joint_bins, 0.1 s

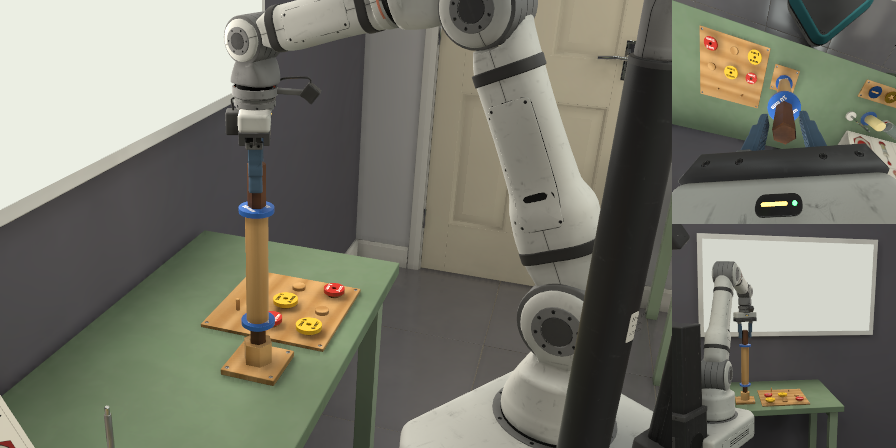R joints -19 18 91 0 72 143, 554 171 344, 0 0 -100, -83 55 0, 43. Torso joints 479. Base. Camera -427 766 762, 73 -56 -40, -60 -80 3

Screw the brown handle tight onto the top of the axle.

128 128 128 128 128 128 107 128 128 128 128
